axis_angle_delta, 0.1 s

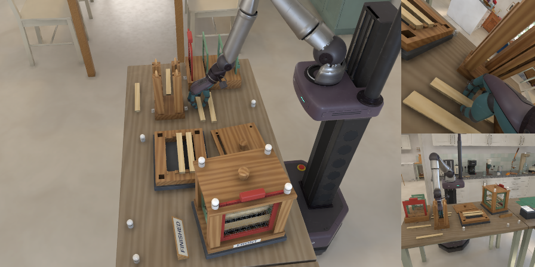R 523 -145 836, 0 0 -100, 100 3 0, 21, tips 15 27 125, 24 64 125, 6 63 125, -10 40 66, -22 39 60. Base. Camera 643 1077 1915, -7 -69 -72, -99 10 0

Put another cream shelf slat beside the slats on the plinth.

position: 0.0 0.0 0.0; gripper: 0.2; thumb: 0.3 2.8 -1.0; index: -0.2 -1.4 -0.4; middle: 0.0 -1.0 -0.5; ring: 0.0 0.0 -0.3; little: 0.1 0.0 -0.3
base: 0.0 0.0 0.0
